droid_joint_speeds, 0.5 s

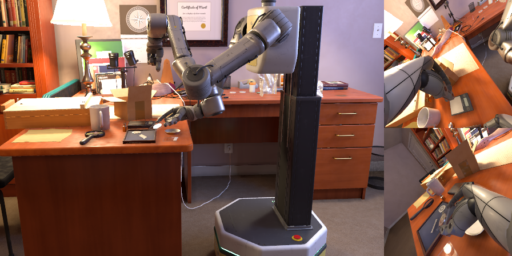R joints 32 -2 -68 97 137 100 -25, 532 161 818, 81 45 -37, 47 -88 -5, 33, tips 13 16 134, 17 82 135, 7 48 67, -11 47 60. L joints 50 27 -29 120 71 -95 -2, 552 13 1019, 0 0 -100, -17 98 0, 0, tips 19 -44 122, 20 -56 124, 7 -47 74, -11 -45 66. Torso joints 713. Camera 516 1695 1186, -7 -97 -25, -100 7 0

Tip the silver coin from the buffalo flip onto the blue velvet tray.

[0.04, 0.00, 0.00, 0.00, 0.05, 0.03, 0.00, 0.83, 0.000, 0.002, 0.000, 0.000, 0.000, 0.000, 0.000, 0.000, 0.000, 0.000, 0.000, 0.000, 0.00, 0.00, 0.00, 0.00, 0.00, 0.00, 0.00, 1.00, 0.000, 0.003, 0.000, -0.001, -0.002, 0.000, 0.000, 0.000, 0.000, 0.000, 0.000, 0.000, 0.002]
